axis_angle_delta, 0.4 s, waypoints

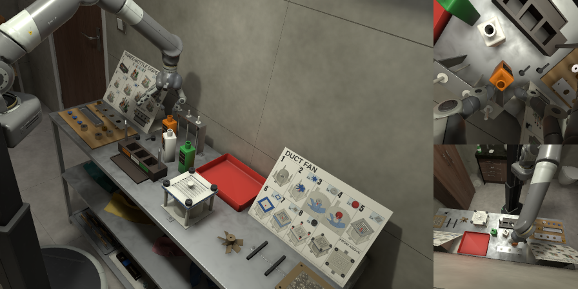R 546 -433 209, -1 0 -100, 0 100 0, 34, tips 0 -33 175, 30 123 158, 0 25 177, -30 123 158. Base. Camera -779 -708 978, 82 2 -57, 11 -99 13

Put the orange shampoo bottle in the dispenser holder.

position: 0.6 -1.0 -0.8; rotation: -0.47 -0.53 -0.71 0.7; gripper: 4.0; thumb: 0.0 0.0 0.1; index: 0.0 0.2 -0.2; middle: 0.0 0.6 0.2; ring: 0.0 0.2 -0.2
base: 0.0 0.0 0.0
